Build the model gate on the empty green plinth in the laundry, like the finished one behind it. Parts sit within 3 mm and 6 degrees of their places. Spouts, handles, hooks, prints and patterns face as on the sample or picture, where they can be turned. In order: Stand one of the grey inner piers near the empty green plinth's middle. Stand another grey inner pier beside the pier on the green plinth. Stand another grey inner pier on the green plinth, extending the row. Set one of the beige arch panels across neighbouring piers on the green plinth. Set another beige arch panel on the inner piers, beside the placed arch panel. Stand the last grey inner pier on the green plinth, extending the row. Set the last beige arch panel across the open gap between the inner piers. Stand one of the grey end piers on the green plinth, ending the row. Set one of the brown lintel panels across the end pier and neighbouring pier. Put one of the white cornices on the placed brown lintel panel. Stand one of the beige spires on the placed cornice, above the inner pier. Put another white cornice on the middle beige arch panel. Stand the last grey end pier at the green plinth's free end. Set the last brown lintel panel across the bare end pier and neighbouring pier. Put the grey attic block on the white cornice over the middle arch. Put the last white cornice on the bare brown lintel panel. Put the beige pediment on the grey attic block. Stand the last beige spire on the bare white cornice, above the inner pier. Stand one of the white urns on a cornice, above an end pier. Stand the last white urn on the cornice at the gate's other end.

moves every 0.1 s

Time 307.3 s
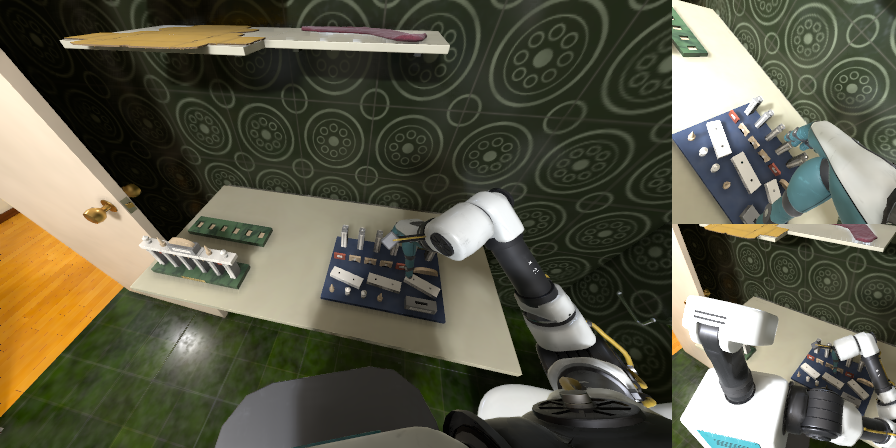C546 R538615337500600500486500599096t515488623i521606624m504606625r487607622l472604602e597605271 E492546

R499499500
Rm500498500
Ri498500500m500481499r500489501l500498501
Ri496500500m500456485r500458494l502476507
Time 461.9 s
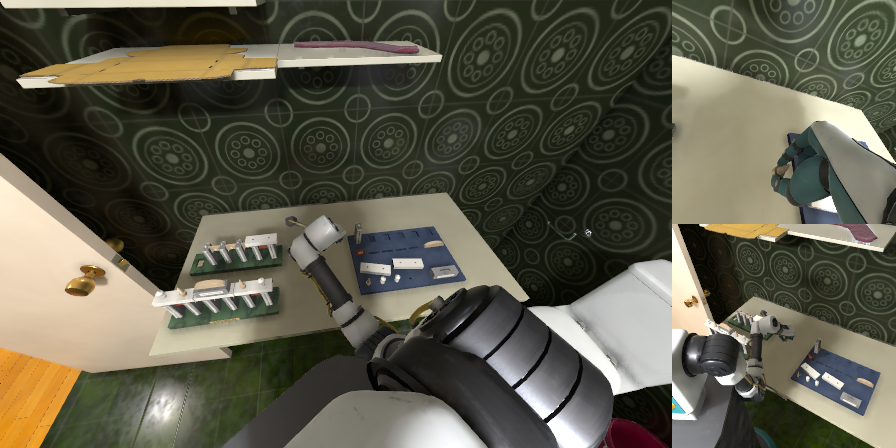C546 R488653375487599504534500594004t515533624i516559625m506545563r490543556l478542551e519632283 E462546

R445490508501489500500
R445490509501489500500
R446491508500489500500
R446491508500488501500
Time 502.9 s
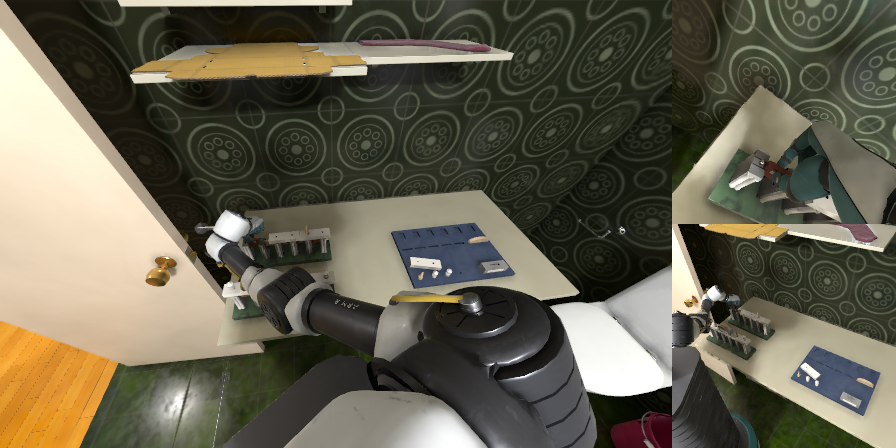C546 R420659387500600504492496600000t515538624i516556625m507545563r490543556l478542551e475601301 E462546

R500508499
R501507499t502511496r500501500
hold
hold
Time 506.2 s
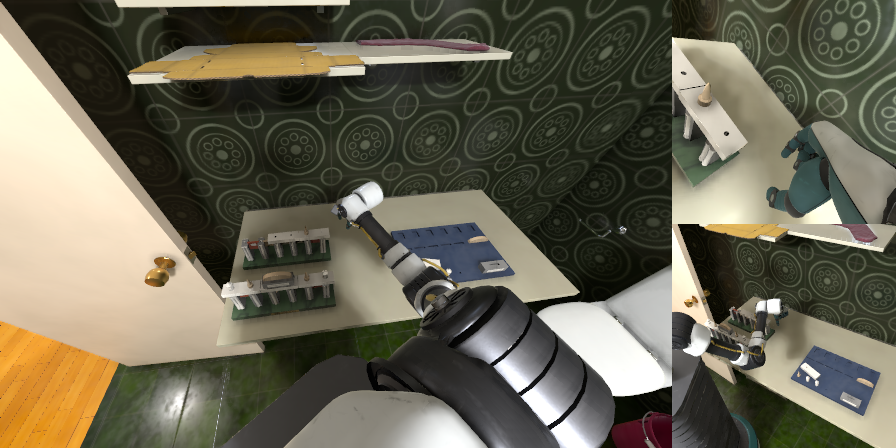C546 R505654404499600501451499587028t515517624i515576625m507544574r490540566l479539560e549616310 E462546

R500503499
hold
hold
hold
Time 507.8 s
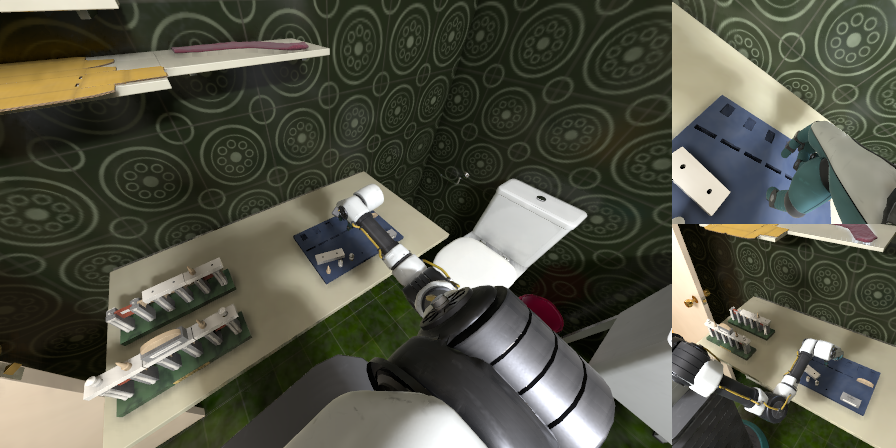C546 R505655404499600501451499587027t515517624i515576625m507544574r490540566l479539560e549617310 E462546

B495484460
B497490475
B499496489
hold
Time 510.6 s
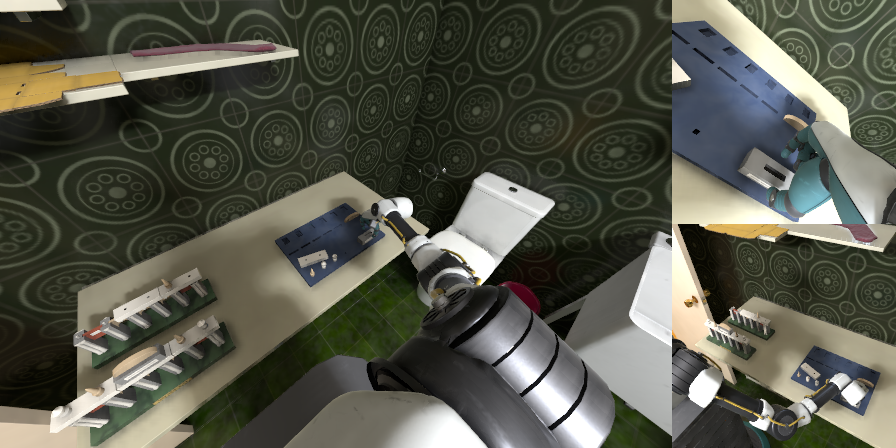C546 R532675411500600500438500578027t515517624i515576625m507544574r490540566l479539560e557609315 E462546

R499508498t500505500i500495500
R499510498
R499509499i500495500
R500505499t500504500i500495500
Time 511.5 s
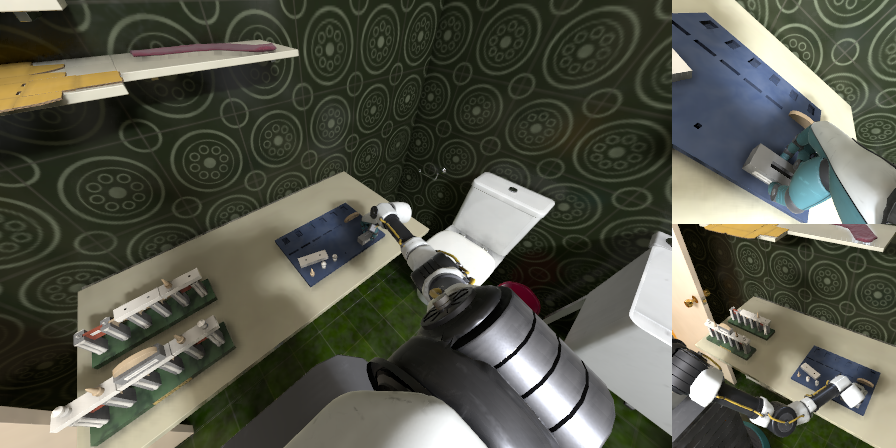C546 R532680411500600500438500578016t515524624i515567625m507544573r490540565l479539559e554610316 E462546

R499494498t501517496i502484495
R500488499m500500497r500500497l501500497
R500481499t501518495i502484495m500500497r500500497
R498475498m500500497r500500497l501501498
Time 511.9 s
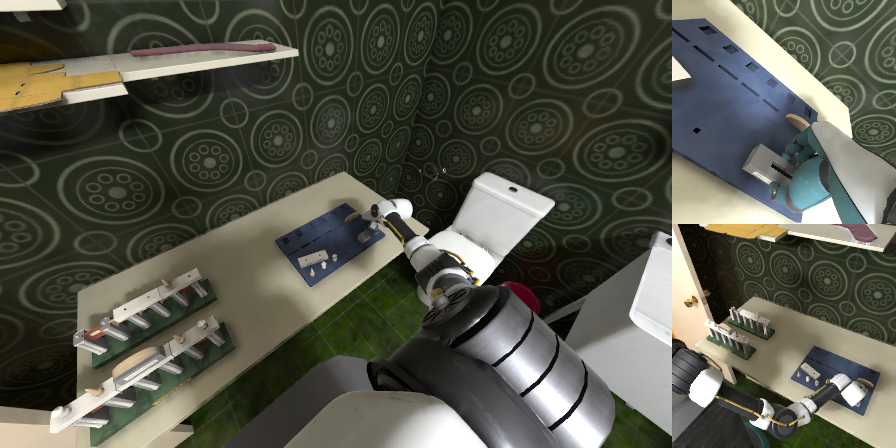C546 R532675411501600500438500578015t515525624i515566625m507544569r490540561l479539555e557610315 E462546

R491465497500501500500m500500497r500500497l500500498
R484457496500502501500
R474455494500503501500t502517496m500500497r500501497l500500498
R468459492499504500500
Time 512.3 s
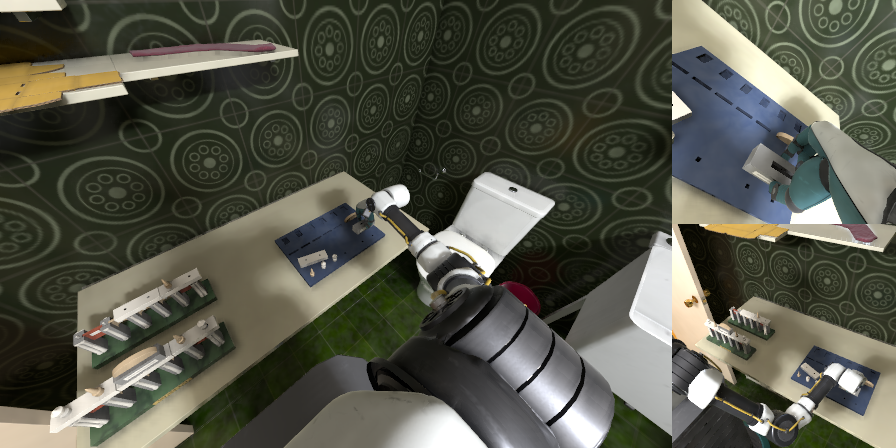C546 R523659409500600500441500581015t515525624i515566625m507544565r491540558l479540553e562608313 E462546

R463463492499504500500m500500497l500501498
R464468493500504500500m500501498r499501499
R471477494500503500500
R482485496500502500500
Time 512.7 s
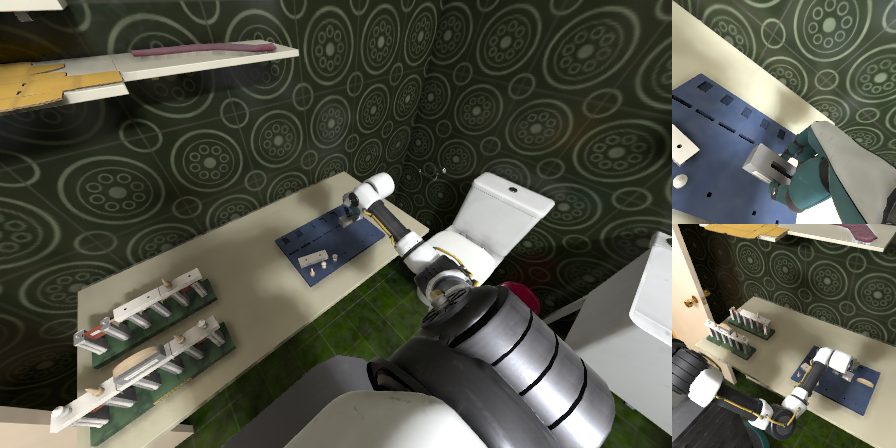C546 R511648407500600500445500583015t515525624i515566625m507545563r490541557l478540552e557611314 E462546

R492491497r500501499l500501499
hold
hold
hold
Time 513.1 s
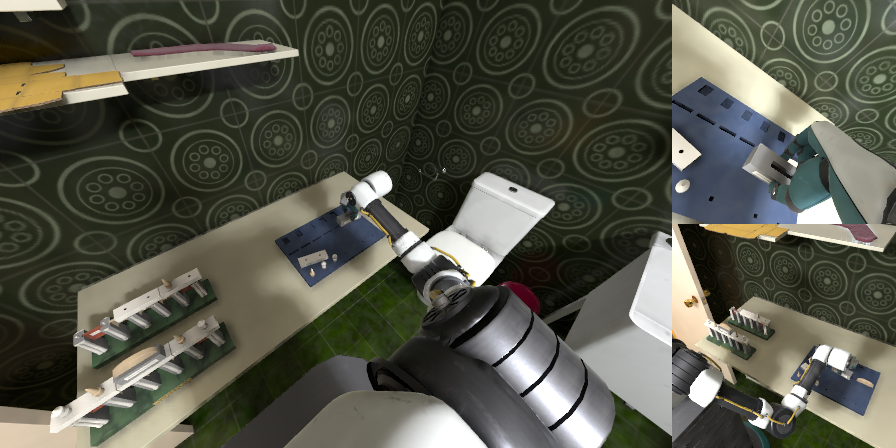C546 R510647407500600500445500584015t515525624i515566625m507545563r490542556l478541551e555611314 E462546

R499498499 B500501501
B500507506
B501519516
B501532528
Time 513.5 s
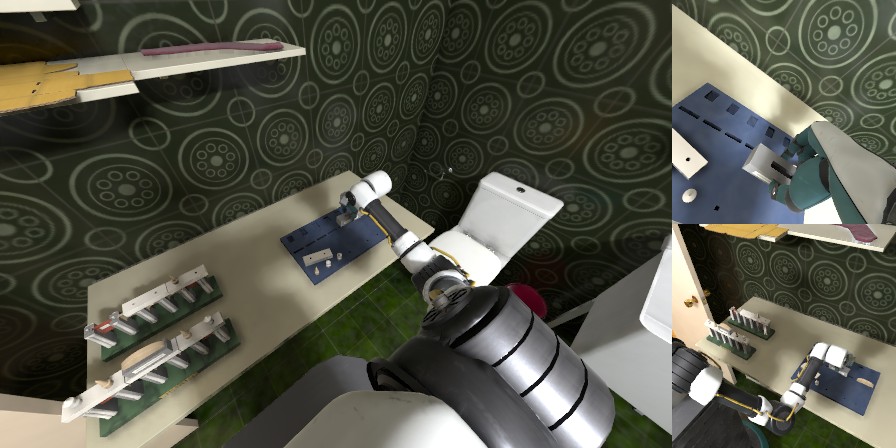C547 R508647406499600500445500584015t515525624i515566625m507545563r490542556l478541551e554611313 E462546

B501545539
B500555548
B500561553
B500563556
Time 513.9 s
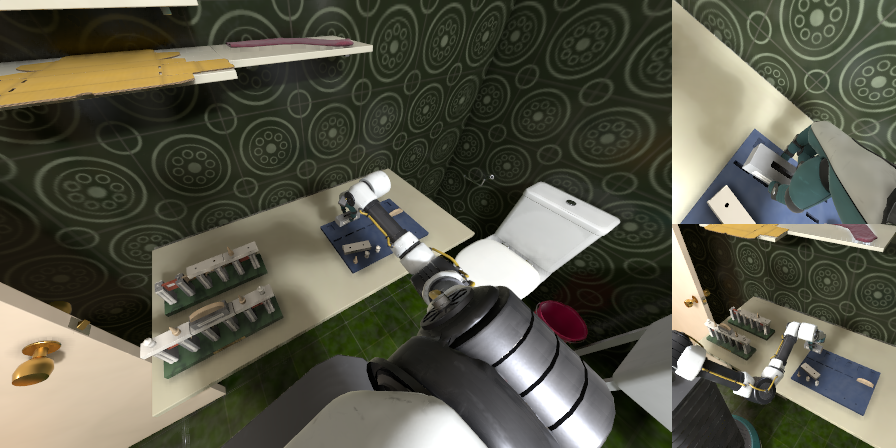C546 R509647406500600500445500584015t515525624i515566625m507545563r490542556l478541551e559612314 E462546

B500563556
B500560552
B500555548
B500544539
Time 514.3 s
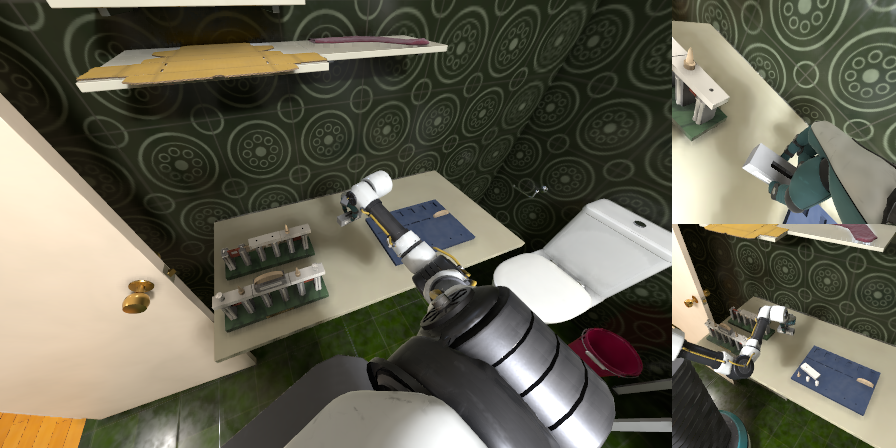C546 R511647407500600500445500584015t515525624i515566625m507545563r490542556l478541551e560611315 E462546

B500534530
B500520518
hold
hold
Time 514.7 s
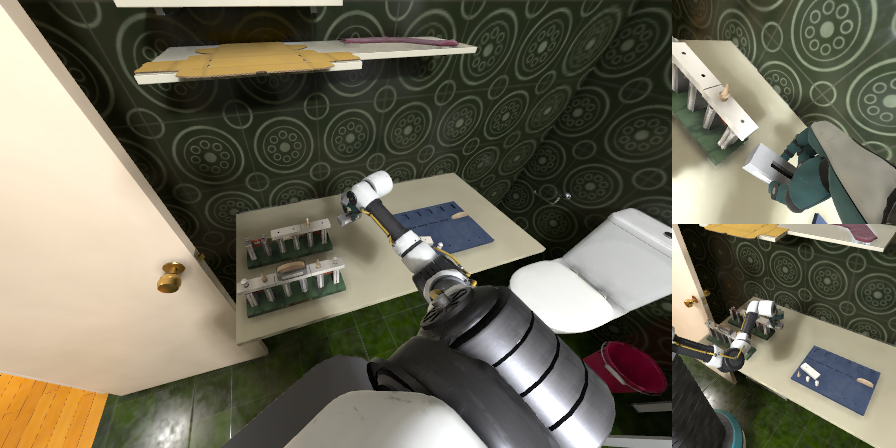C546 R511646408500600500445500584015t515525624i515566625m507545563r490542556l478541551e557611316 E462546

hold
hold
hold
hold
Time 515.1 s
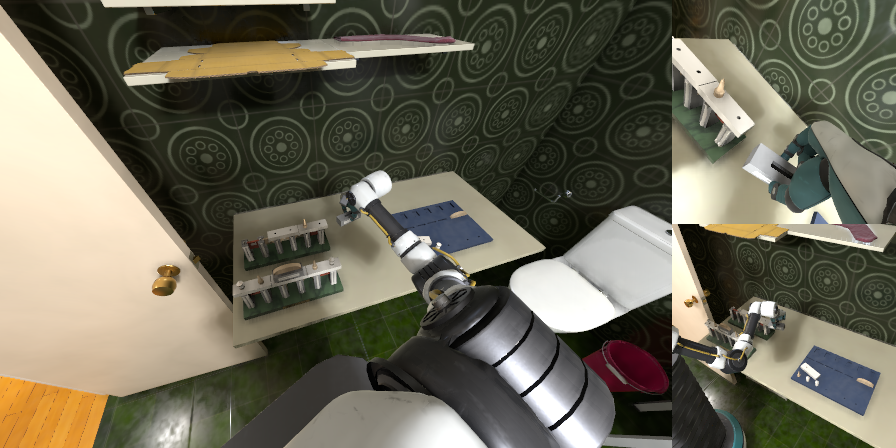C546 R509647406500600500445500584015t515525624i515566625m507545563r490542556l478541551e554611314 E462546

hold
hold
Rt500517495r500501500
hold
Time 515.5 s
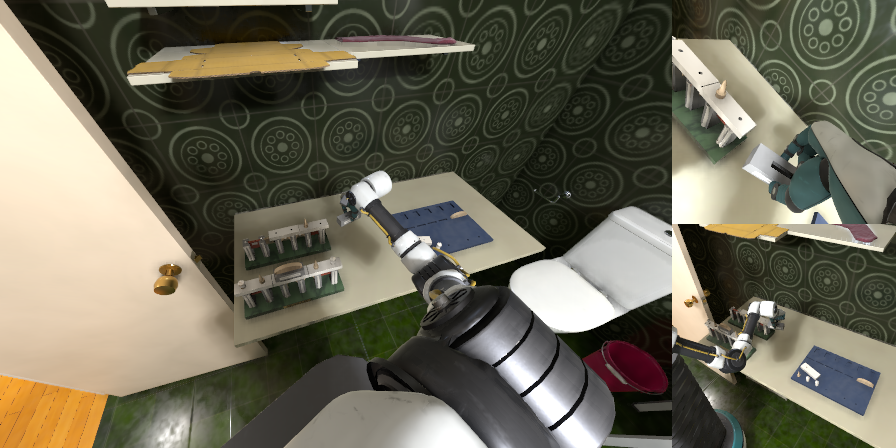C546 R510647407500600500445500584015t515525624i515566625m507545563r490542556l478541551e555611314 E462546

hold
R496493498
R491488497500501500500
R478483495500503500500
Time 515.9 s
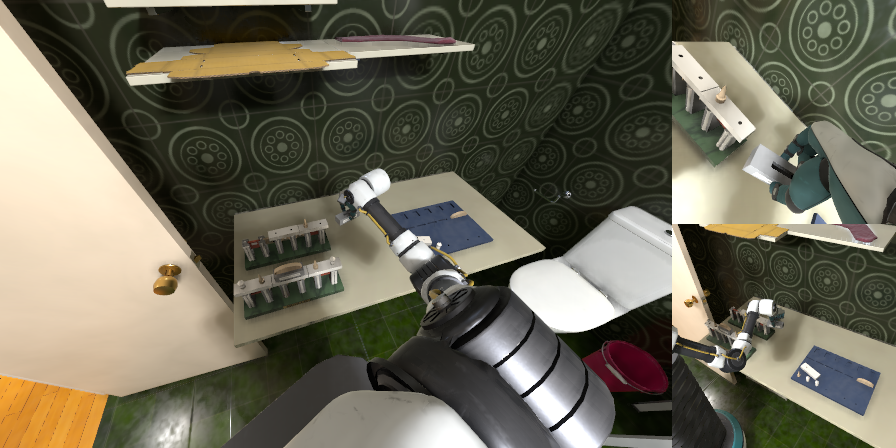C546 R508645406500600500446500584015t514525624i515566625m507545563r490543556l478541551e554611315 E462546

R464481492500505500500
R453481491500506500500
R448483490500506500500
R446486490500506500500
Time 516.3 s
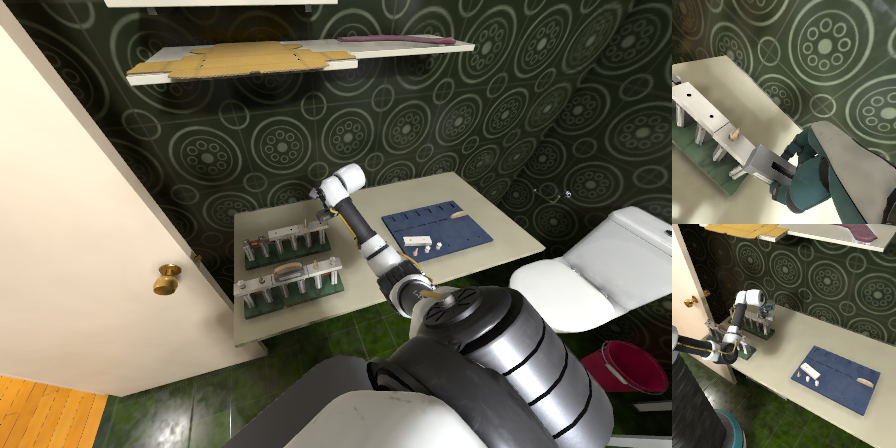C546 R488638403499600500454500589015t514525624i515566625m507545563r490543556l478541551e535616314 E462546

R446488490500507499500t503517495
R447490490501507499500
R446493490501507500500
R447498489500507500500
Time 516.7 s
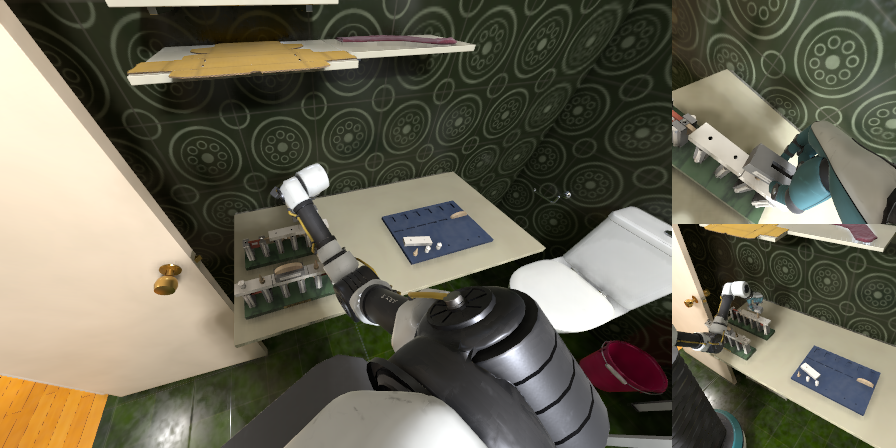C546 R469635400500600500462500592015t515525624i515567625m507545563r490543556l478541551e510616311 E462546

R447504490500507500500
R455516491501506500500
R466527493501504500500
R480529495
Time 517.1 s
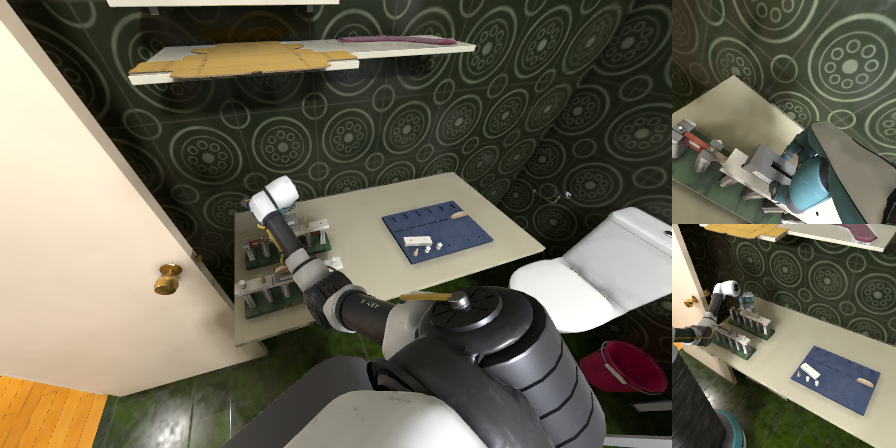C546 R449644397500600500470500595015t515525624i515567625m507545563r490543556l478541551e495613306 E462546

R491523497500501500500
R498513498
hold
hold
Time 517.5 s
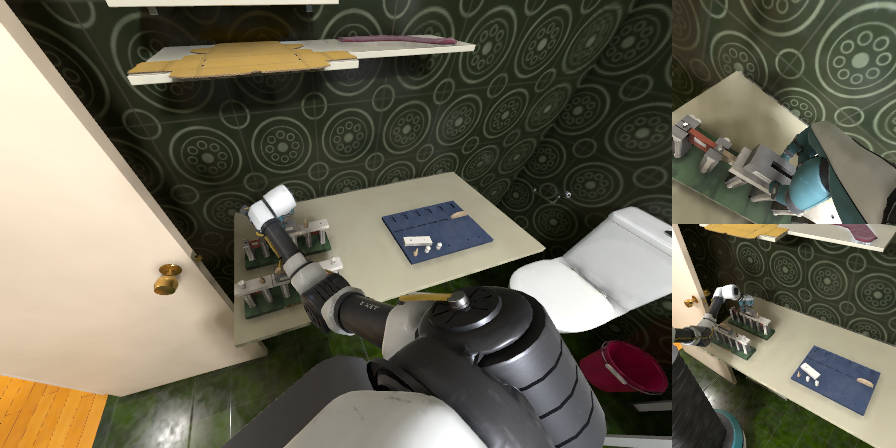C546 R448649397500600500470500596015t515525624i515567625m507545563r490543556l478541551e493614305 E462546

hold
R500499499
R500500499500499500500
R500501499
R500502499
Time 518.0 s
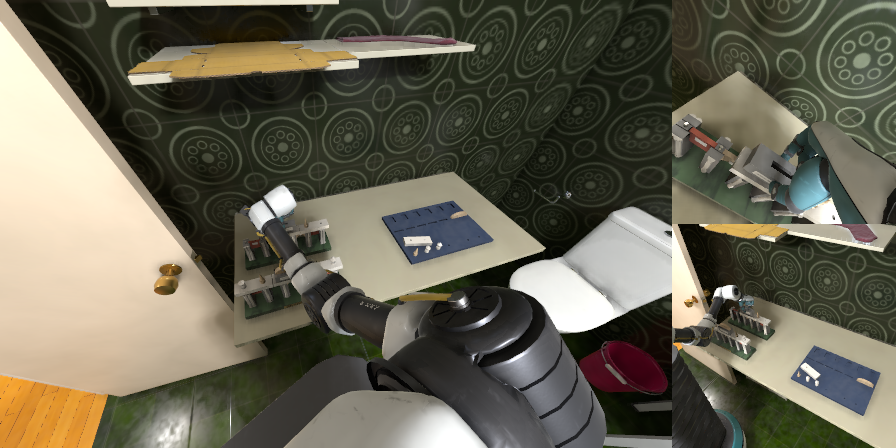C546 R448650397500600500470500595015t515525624i515567625m507545563r490543556l478541551e494614305 E462546

R500503498
R500503498
hold
hold
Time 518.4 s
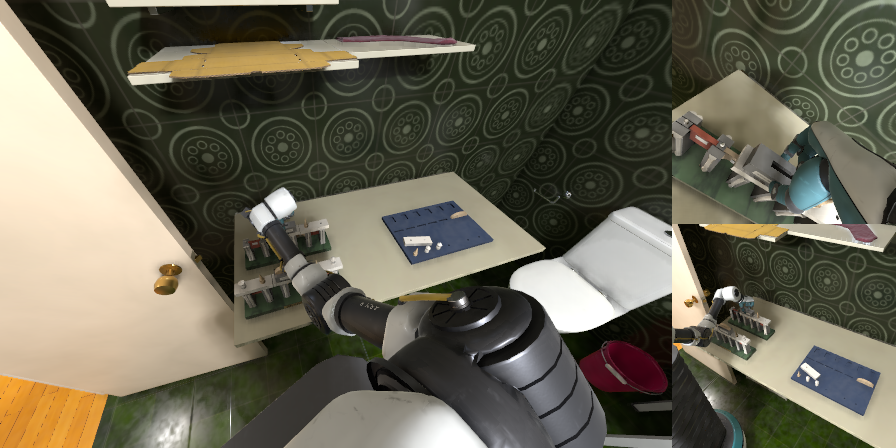C546 R448652397500600500470500595015t515525624i515567625m507545563r490543556l478541551e494614305 E462546

hold
R500499499t500509498i501492498
Rt500501500i500499500
R500497499t500498500i500502500
R500494498t500496500i500504500
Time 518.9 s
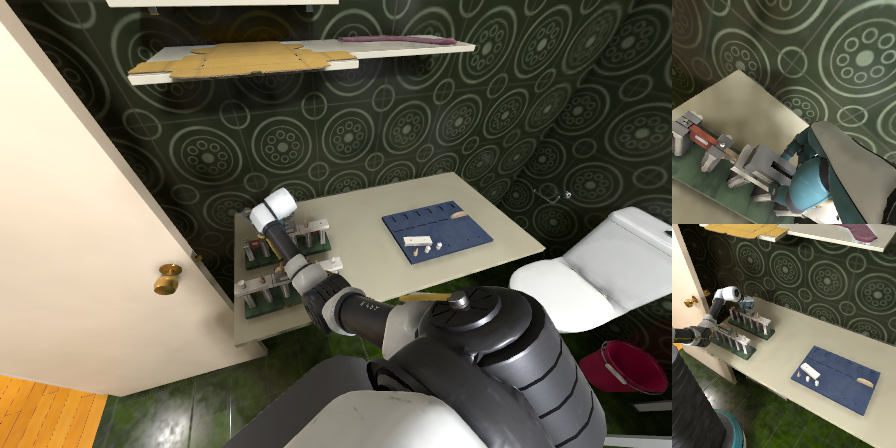C546 R448652397500600500470500595018t515524624i515568625m507545563r490543556l478541551e494614305 E462546

R500488498t500494500i500506500m500499503r500499502l500499501
R501481498t500498500i500502500m500499505r500498504l501498502
R506472499t500494500i500507500m500500506r500499503l501499505
R515467500500501500500i500506500m499500506r500499506l500499504
